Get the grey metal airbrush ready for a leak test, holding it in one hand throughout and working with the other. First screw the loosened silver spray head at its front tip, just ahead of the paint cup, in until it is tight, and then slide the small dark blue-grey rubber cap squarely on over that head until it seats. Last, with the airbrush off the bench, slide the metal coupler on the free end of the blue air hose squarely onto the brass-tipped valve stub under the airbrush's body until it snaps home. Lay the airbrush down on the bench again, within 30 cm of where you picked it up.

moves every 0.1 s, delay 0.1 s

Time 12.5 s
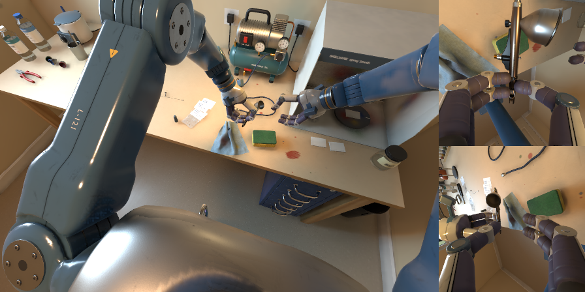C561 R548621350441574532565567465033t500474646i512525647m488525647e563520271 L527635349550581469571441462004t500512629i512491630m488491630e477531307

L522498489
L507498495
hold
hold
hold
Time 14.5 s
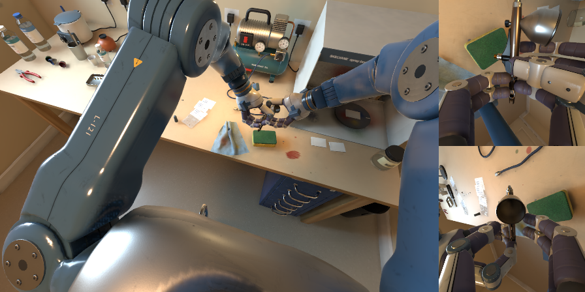C561 R541632354444578528567563461033t500474646i512525647m488525647e556528278 L536634346552579468570439462004t500512629i512491630m488491630e481532305

hold
hold
hold
Rt500506500i500495500m500495500
hold
Rt500506500i500495500m500495500
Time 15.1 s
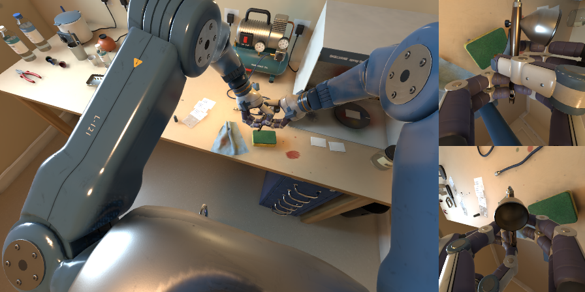C561 R540633355444578529567563461029t500477646i512523647m488523647e556529278 L536634346552579468570439462004t500512629i512491630m488491630e481532305

Rt500506500i500495500m500495500
Rt500506500i500495500m500495500
Rt500506500i500495500m500495500
Rt500506500i500495500m500495500
Rt500506500i500495500m500495500
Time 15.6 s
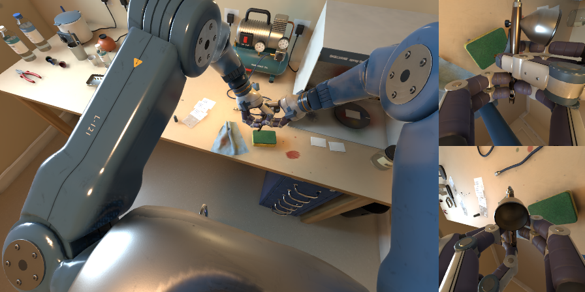C561 R540633355444578529567563461013t500486646i512516647m488516647e556529278 L536634346552579468570439462004t500512629i512491630m488491630e481532305

Rt500506500i500495500m500495500
Rt500501500i500495500m500495500
Rt500506497i500496498m500496498
Rt500520489i500486493m500486493
Rt500532479i500477487m500477487
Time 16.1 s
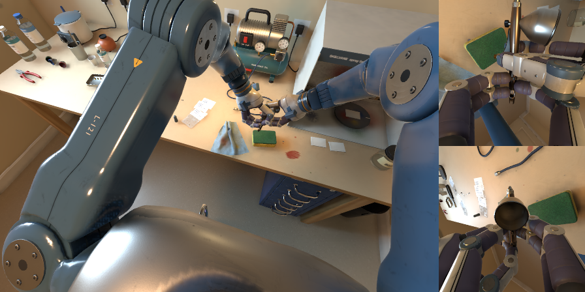C561 R540633355444578529567563461005t500489646i512511647m488511647e556529278 L536634346552579468570439463004t500512629i512491630m488491630e481532305

Rt500535475i500473485m500473485
Rt500534476
Rt500533477
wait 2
Lt500489493i500508496m500508496
Lt500500507i500498508m500498508
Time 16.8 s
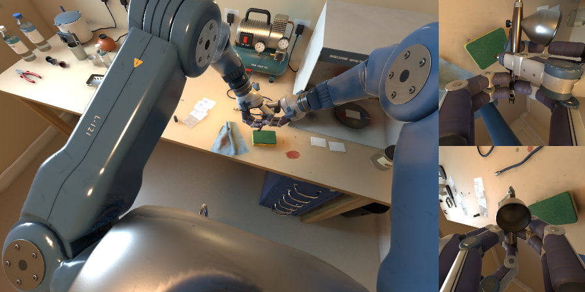C561 R540633355444578529567563461002t500492645i512510646m488511646e556529278 L536634346552579468570439462004t500512629i512491630m488491630e481532305

Lt500526519i500470519m500470519
L500499497t500552517i500450518m500450519
Lt500552510i500446509m500446510
Lt500540498i500460498m500460498
Rt500532478m500472484 Lt500520496m500478495
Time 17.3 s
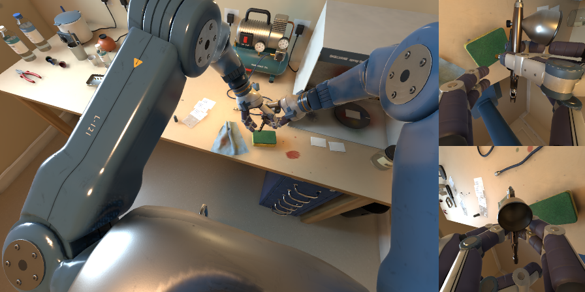C561 R540633355444578529567563461002t500492644i512511646m488511646e556529278 L536634346552579468570439462103t500561649i512441650m488441651e481532305

Li500490497
hold
Lt500502500
hold
R498499497501498499500 L494495497t500490500i500511500m500511500
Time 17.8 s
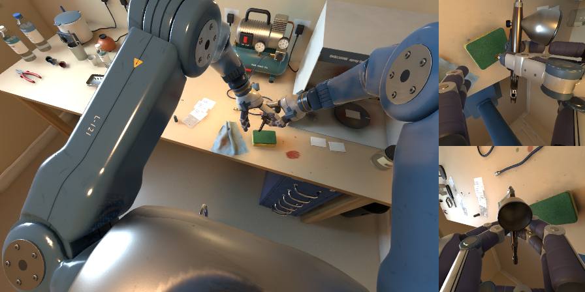C561 R540633355444578529567563461002t500492644i512511646m488511646e556529278 L536634346552579468570439462126t500575646i512426647m488426647e481532305

R498500497505493498500 L481489496t500488500i500512500m500512500
R498500497508490497500 L472482497t500490499i500511499m500511499
R497500497508489497500 L473477503t500492499i500510499m500511499
R498500497508489497500 L476473508t500493500i500511500m500512500
R499500498508489497500 L480473511t500494500i500512500m500513500
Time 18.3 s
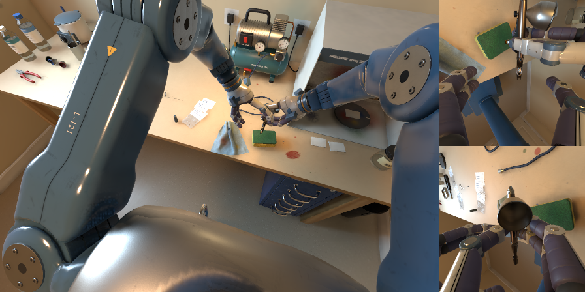C561 R540634355443577528575563479001t500492644i512511646m488511646e556530279 L525626347552579468570439462102t500561646i512442646m488443646e471524305

R498500498508489497500 L483476512499498501500t500494500i500513500m500513500
R498500497508489497500 L488484510496493502500t500493499i500512500m500512500
R498500497508489496500 L493490507493489502500t500492499i500512500m500512500
R498500497508489496500 L497495504490485503500t500492500i500512500m500512500
R498500497508489497500t500531479i500473485 L498498502488483504500t500491500i500512500m500512500
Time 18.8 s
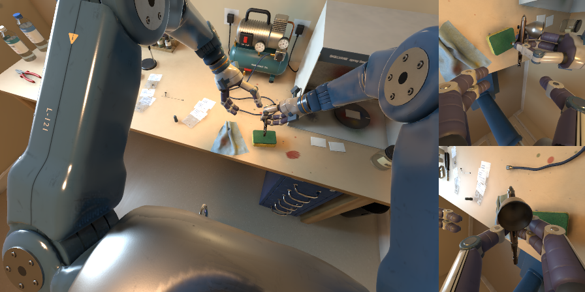C561 R540635355443577528581559504002t500492644i512511646m488511646e557530279 L518617354554578469575439476073t500550645i512460647m488461646e464522306

R498500497508489497500 L499499501488482504500t500490500i500512500m500512500
R498500498508489497500 L500499500488482504500t500490500i500512500m500512500
R498500497508489497500 L499500500488482504500t500488500i500512500m500512500
R498500497509489497500 L499500501488482504500t500488500i500512500m500511500
R498501497509489497500 L500500501488482504500t500488500i500505500m500505500
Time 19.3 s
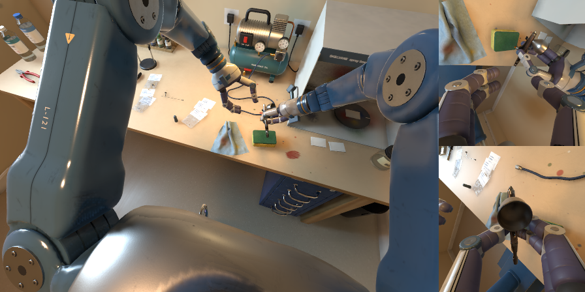C561 R539635354442576528581551530002t500492644i512511646m488511646e557531279 L518617355558575470581444518040t500535645i512477647m488478647e462523307

R498501497508490497500 L500500501488483504500t500488500i500505500m500504500
R498500497508490497500 L500501501488483504500t500488500
R498500497508489497500 L500501501487483504500t500498499i500504499m500503499
R498500497508489497500 L500501500487483503500t500491497i500510497m500510497
R498500497508489497500 L500502501487483503500t500497499i500502499m500502499
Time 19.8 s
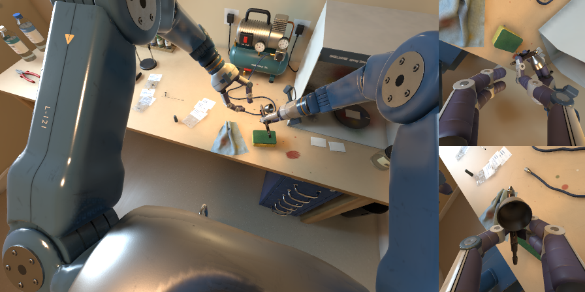C561 R539636354441576527575539553001t500493644i512511646m488511646e558532280 L518618357562573472573460556020t500521645i512484646m488484646e461524308

R498500497509489497500 L499502501487483504500t500487496i500507497m500507497
R498500498509489497500 L499501501487483504500t500501502i500495502m500495502
R498500497508490497500 L500501500486483503500t500498500i500501500m500501500
R498500497508490497500 L501501500486484503500t500504503i500495502m500495502
R498500497509489497500 L500501500486484503500
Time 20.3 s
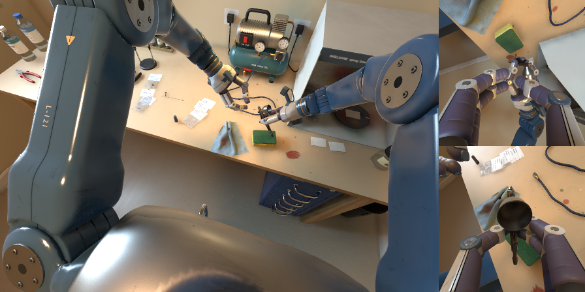C561 R539637354440575527564525573001t500493644i512511646m488511646e558533280 L519620359566570474551483584010t500515644i512487645m488487645e460526310

R498500497509489497500 L500501500486483503500
R498500497508489497500 L500502500486484503500
R498500497508489497500 L502504499488486503500
R498500498509490497500 L507508499490489502500
R498500498509490497500 L511511498493492501500
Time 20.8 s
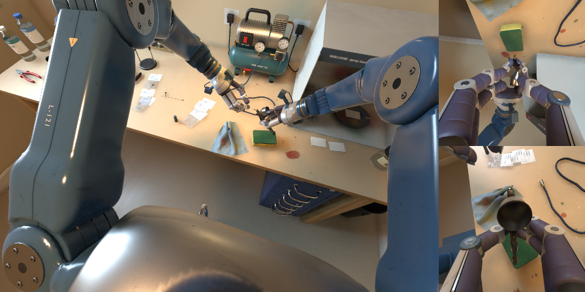C561 R539638354439574527548509587001t500493644i512511646m488511646e559534281 L520622360569568476525509596015t500517646i512485646m488485646e460528311

R498500497509489497500t500530480i500472484m500472484 L514513495
R499499497507492498500 L512510495
R499499497503496499500 L505504496
hold
hold
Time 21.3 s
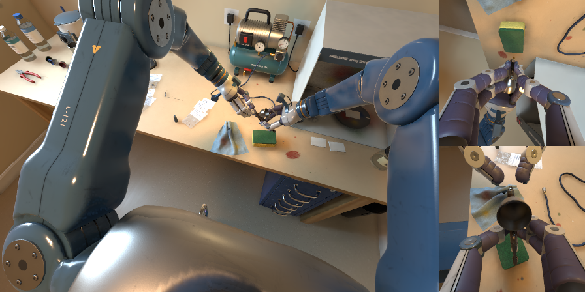C561 R539639354438574527536497593001t500492644i512510646m488511646e559534281 L525627359570567476520513597015t500517646i512485646m488485646e464531312

R498498498
hold
L500499498
L502502497
L504505496500500499500
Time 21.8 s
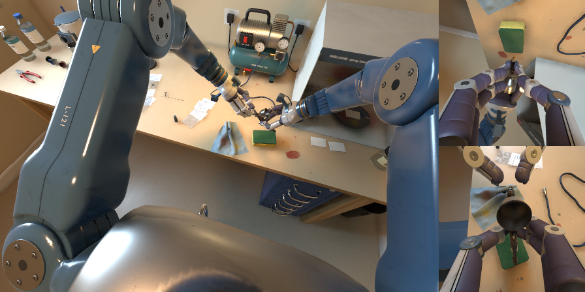C561 R539639354438574526536497593001t500492644i512510646m488511646e559535281 L525627359570567476520513597015t500517646i512485646m488485646e464531312

L505506496
L505506495500500498500
L504504496
hold
L500498498500500500500
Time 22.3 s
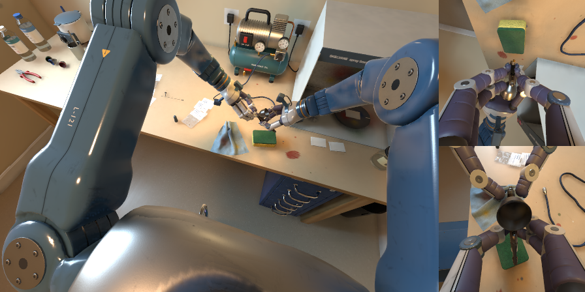C561 R539639354438574526536497593001t500492644i512510646m488511646e559535281 L528631358571566476521513597015t500517646i512485646m488485646e466533312

L499498497
Lt500495500i500504501m500504501
hold
Lt500494500i500505500m500505500
Lt500494500i500506500m500506500
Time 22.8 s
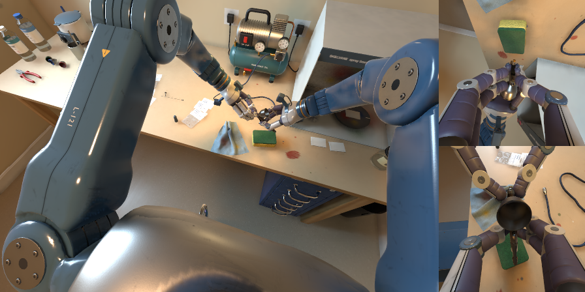C561 R539639354438574526536497593001t500492644i512510646m488511646e559535281 L528630358571566476521513597007t500512646i512488647m488488647e466533312

Rt500530481m500471483 Lt500494500i500506500m500506500
Lt500500499i500506500m500506500
Lt500497498i500502498m500503498
L500499498t500491496i500504497m500506496
Lt500486494i500506496m500509495
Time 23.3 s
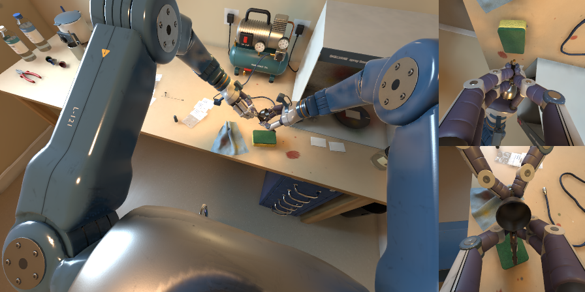C561 R539639354438574526536497593001t500492644i512510646m488510646e559535281 L528630358571566476521513597000t500510646i512495646m488491647e466533313

Lt500486494i500507497m500510496
Lt500489495m500512495
hold
Lm500513494
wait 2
L500499498505504498500t500486493i500506497m500515493
L500499498509508497500t500477487i500513493m500523489
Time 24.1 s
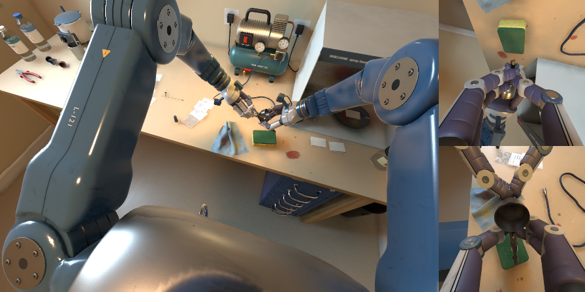C561 R539639354438574526536497593001t500492644i512510646m488510646e559535281 L528630358571566476521512597000t500507645i512498644m488490647e466534313

L500499498510509497500t500472481i500517490m500527485
L500499499511509496500m500528485
L500499499511510496500i500516490m500529484
Ri500470483m500473484 L500498499511509496500t500481486i500515491m500517491
Rt500530481i500469481 L500498499511509496500t500482487m500512493
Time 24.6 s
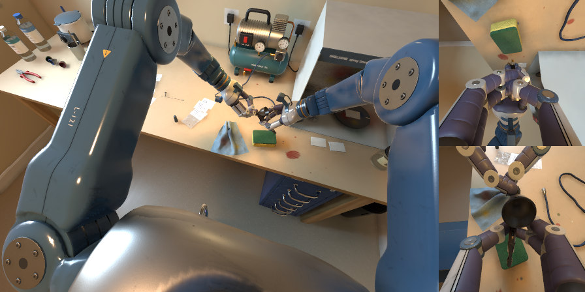C561 R539639354438574527537497593001t500492644i512512647m488509645e559535281 L528631358571566476539491592000t500496639i512502642m488504641e466534313

L500498500510509496500
L500498500510509496500
L500498500510509497500
L500499499507506498500i500516492m500511494
hold
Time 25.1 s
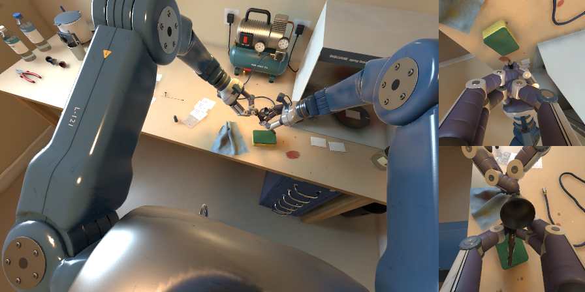C561 R539639354438574527537497593002t500492645i512512646m488509645e559535281 L528630358571566476553473580000t500495639i512502642m488506640e466534313

Lt500483488
Lt500483488m500512493
L499499498t500487492i500512494m500509495
L497496499t500507505i500496503m500494504
L494493500t500512506i500493504m500491505
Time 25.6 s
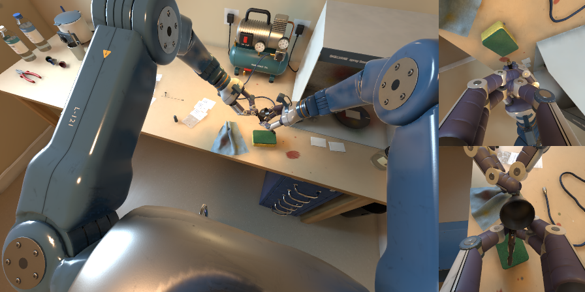C561 R539639354438574526536497593002t500492645i512512646m488509645e559535281 L527630359572566476553471580000t500494639i512503643m488505642e466534313

L492492500
L492492500t500480487i500519490m500518490
Ri500471484 L494494500t500509505i500494503m500493503
Li500494503
Lt500510504m500492503
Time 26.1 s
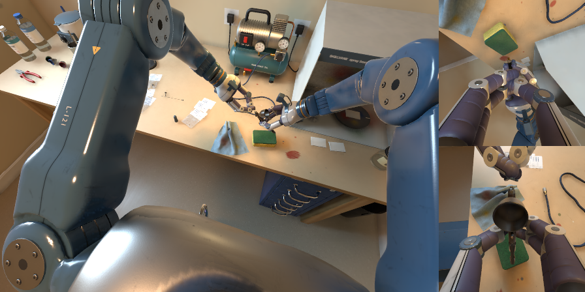C561 R539639354438574526536497593001t500491645i512510645m488509645e559535281 L524627360572566476553471580000t500496642i512502644m488503644e463532313

hold
L500499497
hold
Lt500509503i500494502m500492503
hold
Lt500509503m500491504
Lt500506502i500495502m500493503
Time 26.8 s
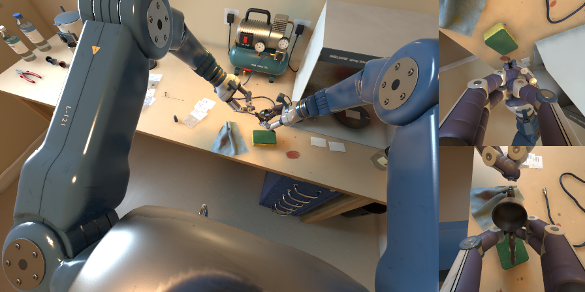C561 R539639354438574526536497593002t500491645i512510645m488509645e559535281 L524627360572566476553472580000t500498641i512501644m488504643e463532313

Lt500508503i500494503m500491504
Lt500508503
Lt500509503i500492503m500490505
L501498498499502502500t500514503i500488504m500485505
L502498498495500504500t500520503i500482504m500479505
L501499498488491505500t500522504i500478505m500476506
L500499497482483507500t500522505
L499498496480481508500i500487502
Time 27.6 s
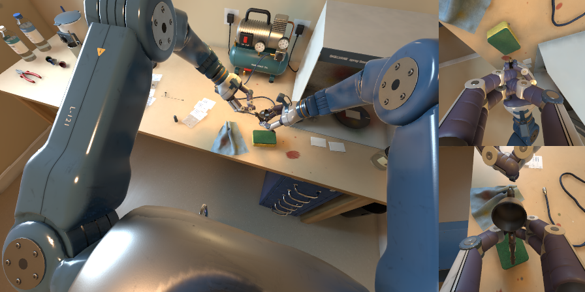C561 R539639354438574526536497593002t500491645i512510645m488509645e559535281 L525627359569567473547486587004t500511642i512488647m488492645e464533313

Rt500532479i500473485m500474485 L499498497483484507500t500505501i500496500
L499499497491491503500i500500499m500499500
L499499498t500499500
Lt500498501i500501499m500501499
Li500501500m500501499
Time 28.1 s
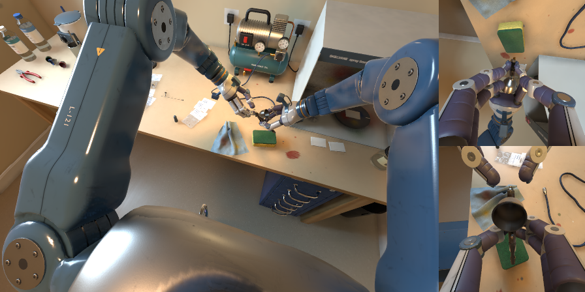C561 R539639354438574526536497593002t500491645i512510645m488509645e559535281 L525627359569567473530508595021t500520644i512482647m488481648e464533313

Li500501500m500501499
Li500501500
Lm500501500
Lt500499501
hold
Lt500499500i500501499
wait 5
L503502496
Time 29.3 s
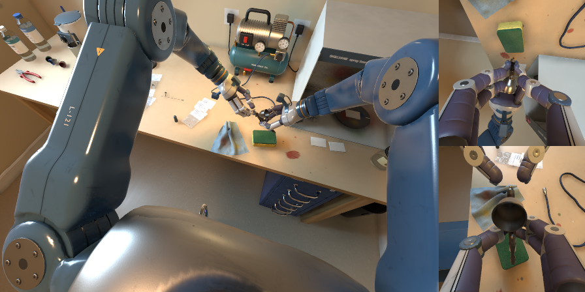C561 R539639354438574526536497593002t500491645i512510645m488509645e559535281 L525627359569567473530507595017t500517645i512484646m488483647e464533313

L506505495
L506506494
L506505495501500500500
L504503496
L501500497
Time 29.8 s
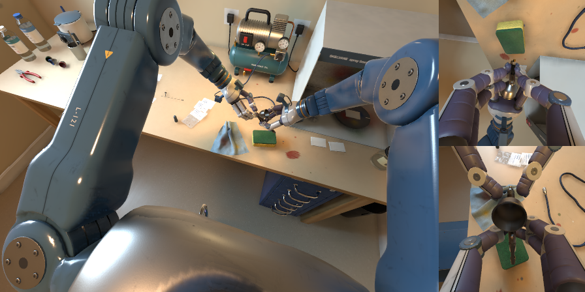C561 R539639354438574526536497593002t500491645i512510645m488509645e559535281 L528630358569567473530507595017t500517645i512484646m488483647e467534313

hold
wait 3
Lt500496500i500504500m500506499
hold
Lt500496500
Lt500496500i500504500m500505500
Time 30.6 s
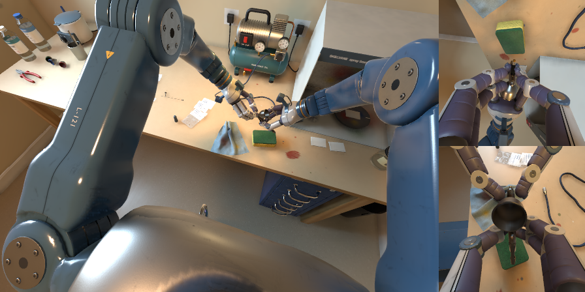C561 R539639354438574526536497593002t500491645i512510645m488509645e559535281 L528630358569567473530507595010t500514645i512487646m488488646e467534313

Lt500496500i500504500
Lt500496500i500504500m500504500
Lt500501500i500504500m500499500
Lt500501500i500504500m500499500
Li500504500
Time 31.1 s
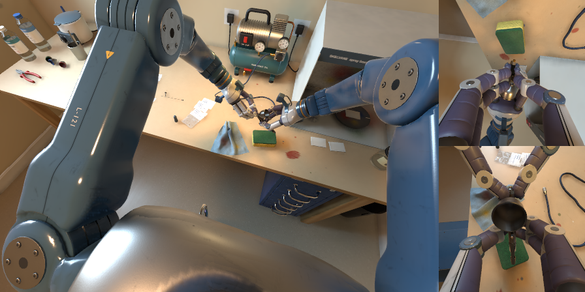C561 R539639354438574526536497593002t500491645i512510645m488509645e559535281 L528630358569567473530507595004t500512646i512492646m488490647e467534313

Lt500496499i500501500m500504499
Lt500491497i500503498m500507498
Rt500533478i500474485 Lt500487494i500506496m500511496
Lt500488494i500506496
Lt500489495i500505498m500512495
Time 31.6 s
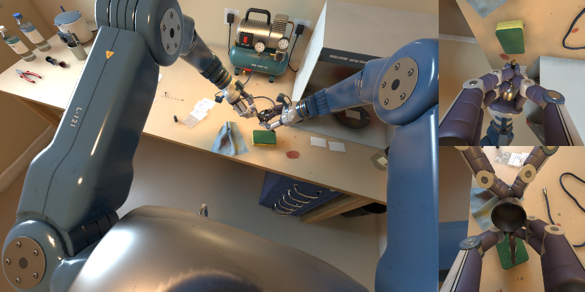C561 R539639354438574526536497593002t500491645i512510645m488509645e559535281 L528630358569567473530507595000t500509645i512496645m488491647e467534313

Lt500491496
hold
hold
L500499498506505498500
L500499498511510495500
L500499498513512495500t500493497i500501499m500511495
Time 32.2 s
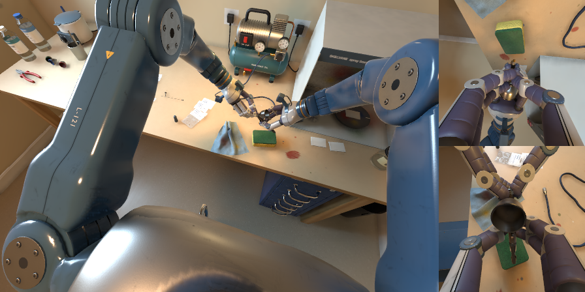C561 R539639354438574526536497593001t500491645i512510645m488509645e559535281 L528630358569567473535501594000t500508644i512499644m488491647e467535313

L499499499513512495500t500497499i500498501m500508497
L500498499513512495500t500498499i500497501m500507497
L500498498512511495500i500498501
L500499498507507497500
Lt500496499
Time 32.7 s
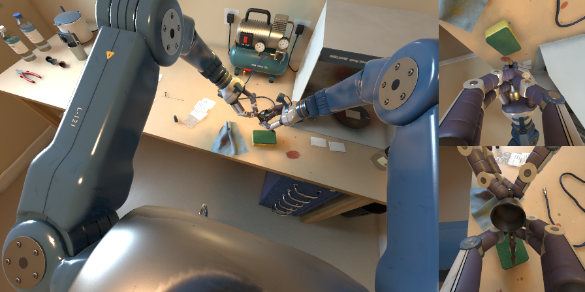C561 R539639354438574527536497593001t500491645i512509645m488509645e559535281 L528630358569567473553477581000t500509645i512496645m488491646e467535313

hold
hold
L500498497506505498500t500491496i500504498m500510496
L500498497512510496500t500485492i500509496m500515493
L500498498513512495500t500483491i500510495m500517492
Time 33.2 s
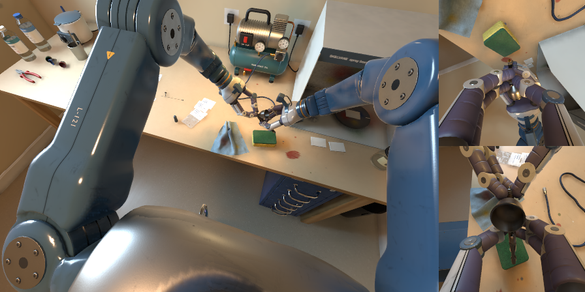C561 R539639354438574526536497593001t500491645i512509645m488509645e559535281 L528630358569567474559468574000t500508645i512499644m488491646e467534313

L500498498513512495500
L500499498513512495500t500483491i500508496m500518491
Ri500475487 L500499498512512495500m500519491
L500499498512512495500t500482491i500508496
L500499498512511495500t500482490
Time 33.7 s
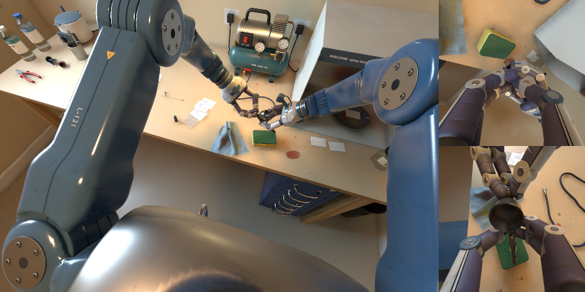C561 R539639354438574527536497593001t500491645i512509645m488509645e559535281 L529630358569567473569449551000t500507644i512501643m488492646e467535313

L500499498508507497500i500509495m500520490
Lt500481489
Li500510495m500521490
Lt500480488i500510494m500521489
L500498498501501499500t500479488m500522489
L500498498506505497500t500478487i500511494m500523488
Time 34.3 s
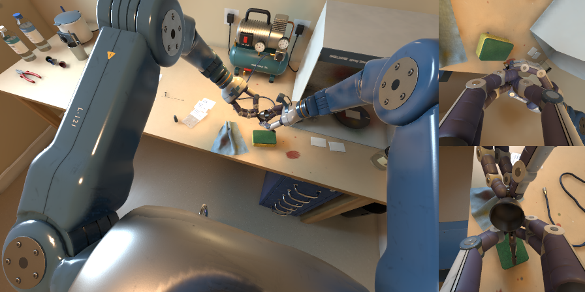C561 R539639354438574527536497593001t500491645i512509645m488509645e559535281 L529630359569567473571442540000t500507644i512501643m488492646e467535313

L500499498510510495500
L500499498512512495500i500512493m500524487
L500498498513512495500t500477486
L501498498514512495500
R498498497 L501498498514513495500t500476485i500513492m500525486
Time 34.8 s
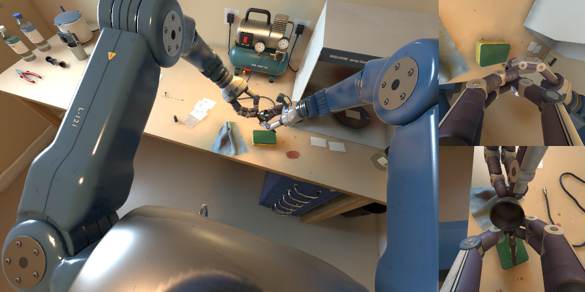C561 R539639354438574527536497593001t500491645i512509645m488509645e559535281 L529630359570567473571431513000t500506644i512502643m488492646e467535313

L500498498513513494500m500526486
L500498498513512494500t500474483i500514491m500527485
L500498498513512495500
L501498497512512495500
L501499497508507496500
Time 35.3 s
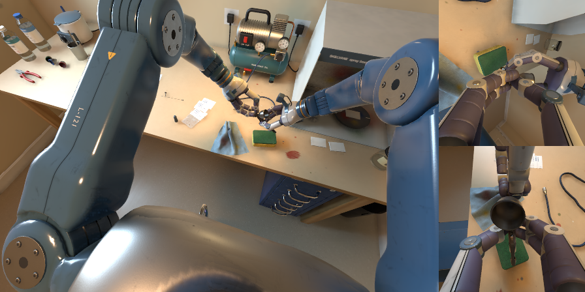C561 R539639354438574527536497593001t500491645i512509646m488509645e559534281 L529629359569567473564426482000t500506644i512502642m488492646e467535313

hold
hold
L500499498504504499500
L500499498509508497500
L501499497510509496500
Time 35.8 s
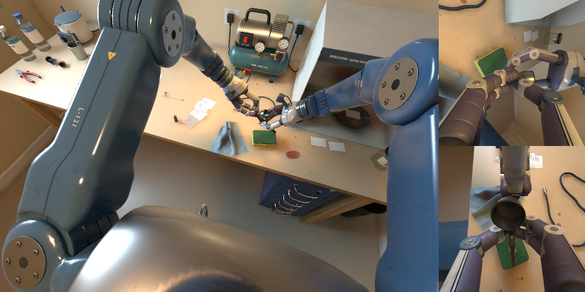C561 R539639354438574527536497593001t500491645i512509646m488509645e559534281 L529629359569567473558426466000t500506644i512502642m488492646e468535313

L501499497510508496500
L500499498506505498500
hold
Lt500475484m500528484
Rt500533477i500474486m500475486
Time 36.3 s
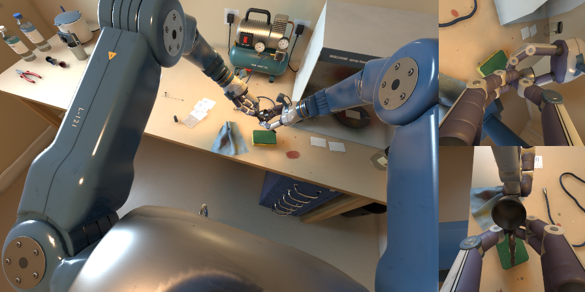C561 R539639354438574527536497593001t500491645i512510646m488509645e559534281 L529629359569567473551428453000t500506644i512502642m488492646e468535313

L500499497501500499500
L500499497505504497500
L501498497508508496500
L501498497510509496500
L501499497510508496500
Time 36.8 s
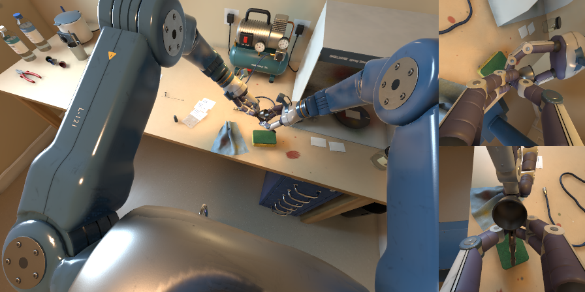C561 R539639354438574527536497593001t500491645i512510646m488509645e559534281 L530629359569567473543432441000t500506644i512502642m488492646e468534312

L500499497506506497500
hold
hold
hold
L501499497506505497500
L501499497511509495500
